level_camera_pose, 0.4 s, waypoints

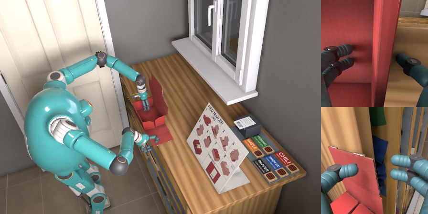R -155 1392 1304, 55 78 28, -75 62 -23, 45, tips 0 -32 129, 12 30 131, -12 30 131. L -228 1373 1674, 0 100 2, -36 -2 93, 65, tips 0 42 141, 12 -40 142, -12 -40 142. Base. Camera 1389, -5 64 77, 100 8 0
R461848576555578528425562477045t500500500i500500500m500500500 L443843668500600502464498593065t500500500i500500500m500500500 B500500500

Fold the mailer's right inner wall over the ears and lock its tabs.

R463848576555578528424561477045 L443846669499600503464497593068i500497502m500498501
